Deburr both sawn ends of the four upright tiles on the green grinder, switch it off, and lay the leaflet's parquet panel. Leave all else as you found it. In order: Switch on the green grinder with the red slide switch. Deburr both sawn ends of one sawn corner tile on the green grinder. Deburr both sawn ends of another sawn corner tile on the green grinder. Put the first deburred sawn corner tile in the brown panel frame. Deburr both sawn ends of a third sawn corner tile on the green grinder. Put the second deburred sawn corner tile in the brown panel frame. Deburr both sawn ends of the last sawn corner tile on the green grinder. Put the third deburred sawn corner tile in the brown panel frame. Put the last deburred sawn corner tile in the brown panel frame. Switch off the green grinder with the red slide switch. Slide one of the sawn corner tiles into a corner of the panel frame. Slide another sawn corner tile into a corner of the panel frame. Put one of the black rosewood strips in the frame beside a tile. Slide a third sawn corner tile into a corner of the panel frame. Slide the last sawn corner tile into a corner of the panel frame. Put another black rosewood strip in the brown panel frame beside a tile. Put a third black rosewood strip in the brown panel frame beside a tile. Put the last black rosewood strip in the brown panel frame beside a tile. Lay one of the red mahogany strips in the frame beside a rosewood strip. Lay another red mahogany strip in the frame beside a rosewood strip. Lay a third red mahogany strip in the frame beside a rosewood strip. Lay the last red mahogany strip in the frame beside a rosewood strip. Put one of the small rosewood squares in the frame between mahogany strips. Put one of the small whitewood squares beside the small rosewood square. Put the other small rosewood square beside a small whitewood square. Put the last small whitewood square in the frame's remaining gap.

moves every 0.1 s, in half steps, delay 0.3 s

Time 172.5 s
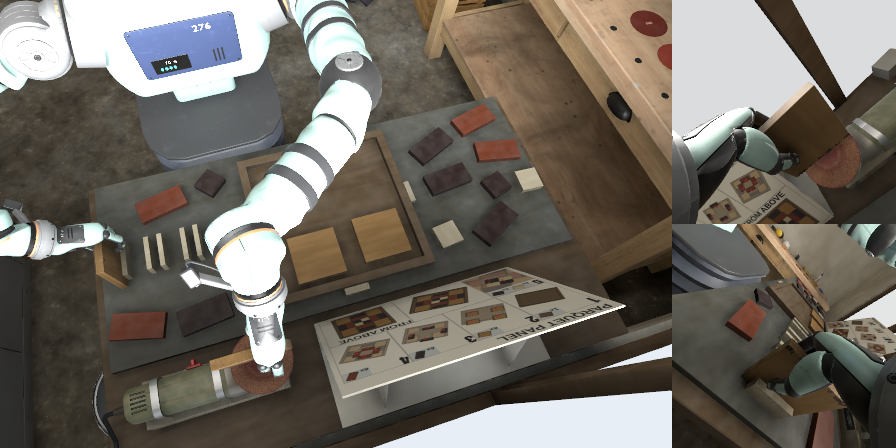C565 R397698328510599503595489529011t513526605i521549607m505550606e313654361 L481661275498600506471493595009t513472604i520450606m506450605e507622363

Rt502519493m499493496
hold
R501494501t502518494
R501484501 L501496504
R500470503
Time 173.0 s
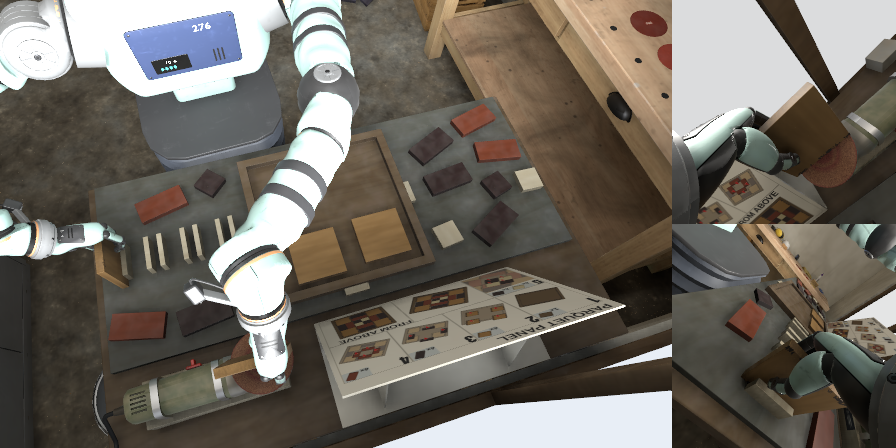C565 R397698328510599503595489529009t513528605i521548606m505549605e313655361 L481664274496599513471486595009t513472604i521451605m506450605e501625361

R500448503
R501432504
R501440504
R503458503500498500500
R501478501
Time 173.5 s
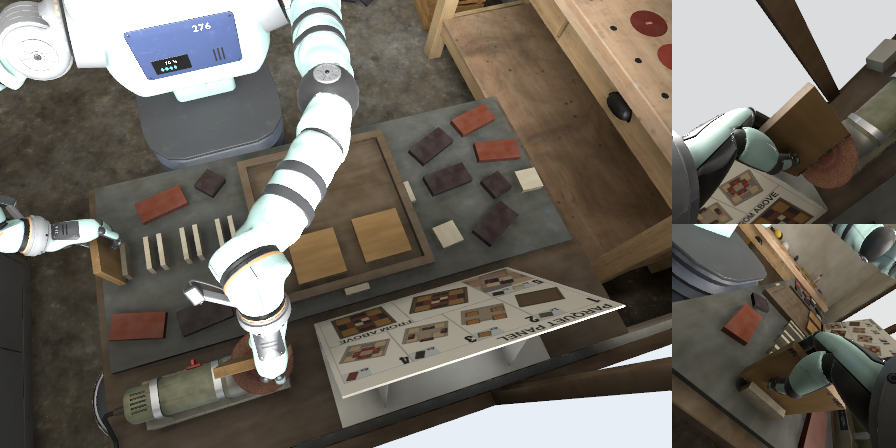C565 R397690328510599503595489529009t513527605i521548606m505549605e313648360 L481664273496599513471486595009t513472604i521451605m505450605e501625361

hold
hold
hold
R501496504
hold
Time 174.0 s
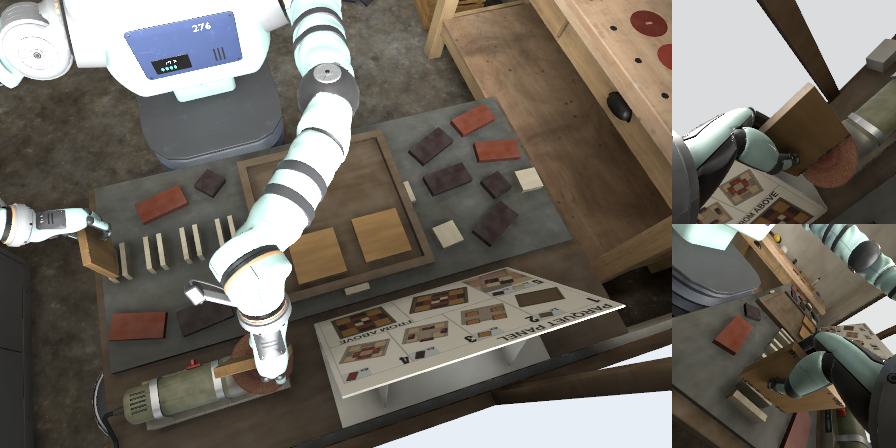C565 R397683328510599503595489529009t513527605i521548606m505549605e313645359 L482664273496599513471486595009t513472604i521451605m505450605e501625361

L503496506
R501496504 L504496507
L504496507
hold
hold
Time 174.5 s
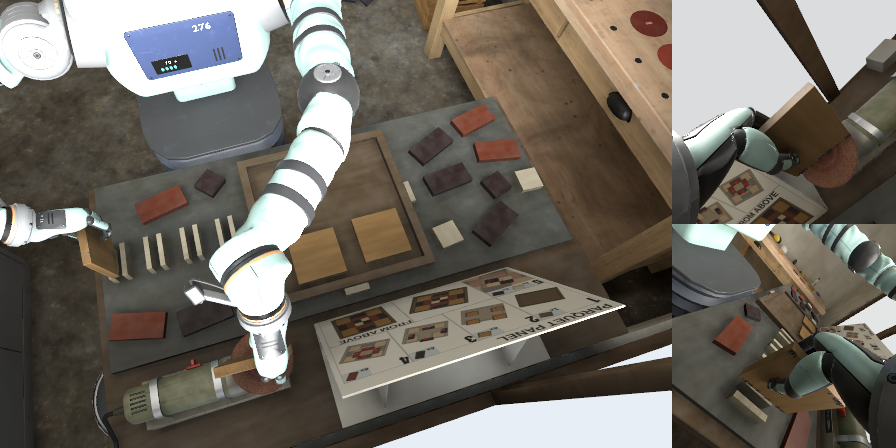C565 R397683328510599504595489529009t513527605i521548606m505549605e313645359 L482664274496599513471486595009t513472604i521451605m505450605e502625361

hold
hold
hold
hold
L504498504500500503500
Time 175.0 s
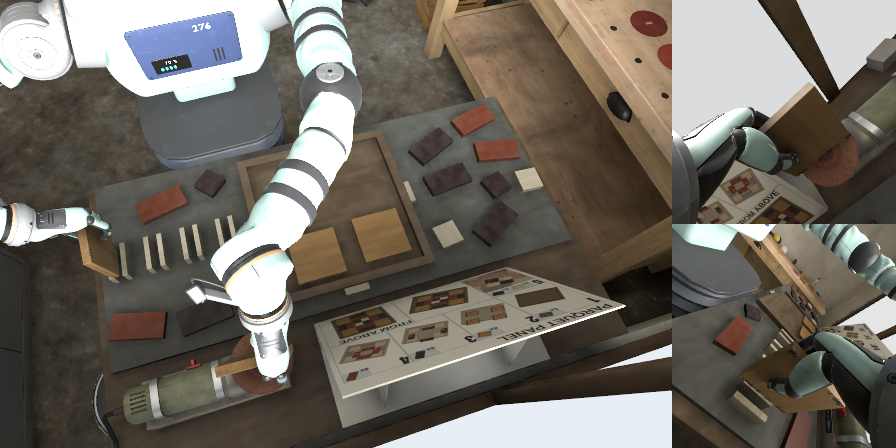C565 R397683328510599504595489529009t513527605i521548606m505549605e313645359 L482664274496599513471486595009t513472604i521451605m505450605e502625361

L504502504500498508500
L504504504501498510500
L504502504t503485494
L501500504498500504500
L500500506
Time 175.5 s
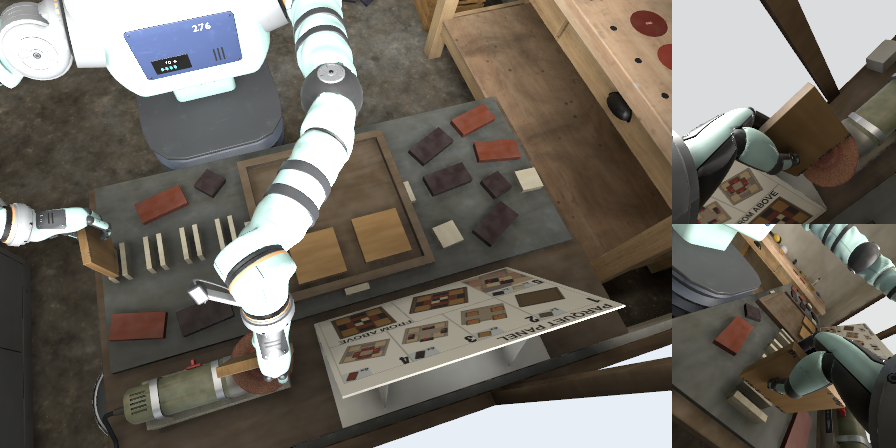C565 R397683328510599504595489529009t513527605i521548606m505549605e313645359 L482665274492599513471485595009t513472604i521451605m505450605e503625361

L501502507
L503502506
L501502504
L500502506
L500502506
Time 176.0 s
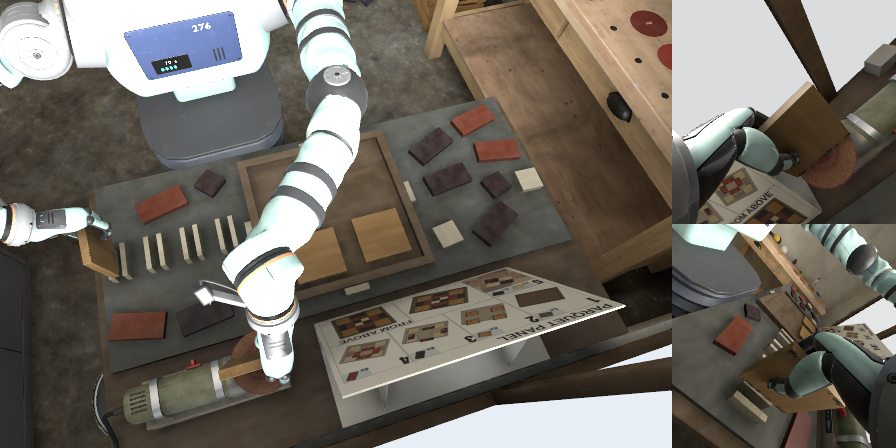C565 R397683328510599504595489529009t513527605i521548606m505549605e313645359 L482666274490599513471485595009t513472604i521451605m505450605e504626361

L500502506
Lt501485495i497509496
L503500506
L503502506
hold
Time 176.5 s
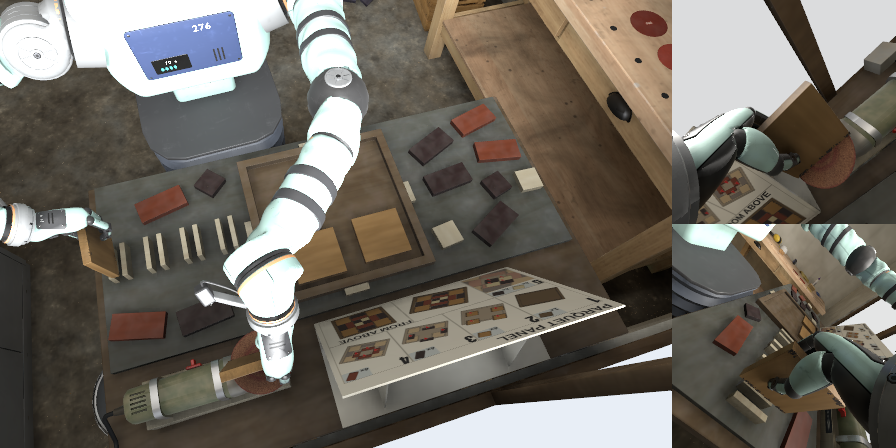C565 R397683328510599503595489529009t513527605i521548606m505549605e313645359 L482668274490599513471485595009t514472604i521450606m505451605e505627361

Lt499485495i499511496m500504498
hold
hold
L501498504t497485495
L501496504497500497500
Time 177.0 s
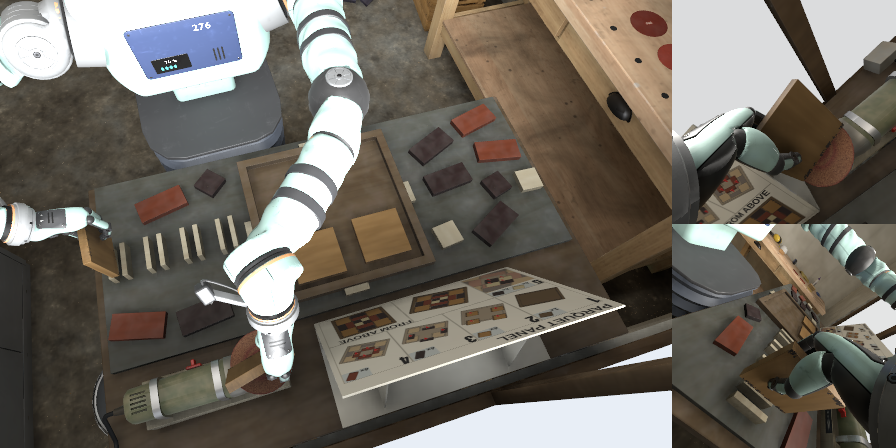C565 R397683328510599503595489529009t513527605i521548606m505549605e313645359 L482668274489599513471485594009t516473604i520450605m505452604e505627361

L501492504486500494500
Rt503519493i497488496 L500488508475500490500
L498486513468500488500
L496486514464500487500i498508497m499506498
L495488515462500488500
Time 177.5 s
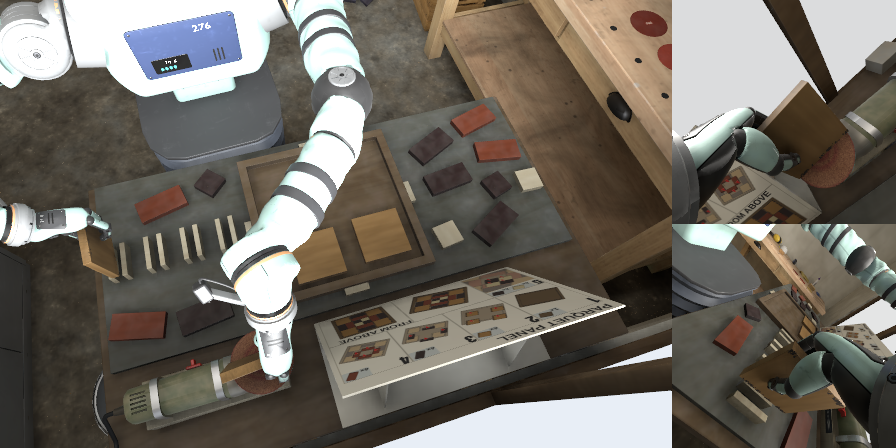C565 R397683328510599504595489529009t513527605i521548606m505549605e313645359 L482667274493600506470492595009t512473604i520451605m506450605e511626363

L493490517464500487500
L495494512472500490500t503484495m500507497
L497496508481500493500
hold
L501496504
